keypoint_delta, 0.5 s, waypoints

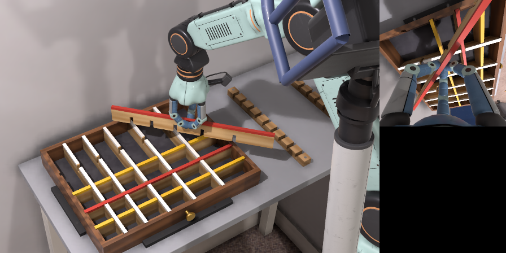R 29 1016 1078, 1 100 -1, -25 0 -97, 2, tips 0 -13 145, 6 4 144, -4 4 145. Base. Camera 1137, 2 69 72, 100 -3 0

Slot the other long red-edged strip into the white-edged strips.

R405510493479501522521499475t500526483i473483475m528481473 B500500500
